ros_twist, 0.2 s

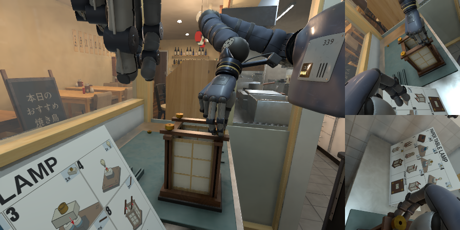R 381 84 238, 0 0 -100, 54 84 0, 17, tips 15 30 124, 24 63 126, 6 63 125, -10 43 55, -22 42 51. L 521 369 384, 0 0 -100, 0 100 0, 20, tips 15 -29 124, 24 -65 125, 6 -64 125, -10 -40 66, -21 -39 60. Base. Camera 482 520 380, 4 -97 -24, -100 -5 2

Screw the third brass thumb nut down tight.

right_twist: {linear: {x: 0.002, y: -0.001, z: 0.000}, angular: {x: 0.01, y: 0.00, z: -1.96}}
right_gripper: {position: 0.003}
right_thumb: {thumb_x: 0.000, thumb_y: 0.000, thumb_z: 0.000}
right_index: {index_x: 0.000, index_y: 0.000, index_z: 0.000}
right_middle: {middle_x: 0.000, middle_y: 0.000, middle_z: 0.000}
right_ring: {ring_x: 0.000, ring_y: 0.000, ring_z: 0.000}
right_little: {little_x: 0.000, little_y: 0.000, little_z: 0.000}
left_twist: {linear: {x: 0.000, y: 0.000, z: 0.000}, angular: {x: 0.00, y: 0.00, z: 0.00}}
left_gripper: {position: 0.020}
left_thumb: {thumb_x: 0.000, thumb_y: 0.000, thumb_z: 0.000}
left_index: {index_x: 0.000, index_y: 0.000, index_z: 0.000}
left_middle: {middle_x: 0.000, middle_y: 0.000, middle_z: 0.000}
left_ring: {ring_x: 0.000, ring_y: 0.000, ring_z: 0.000}
left_little: {little_x: 0.000, little_y: 0.000, little_z: 0.000}
cmd_vel: {linear: {x: 0.000, y: 0.000}, angular: {z: 0.00}}
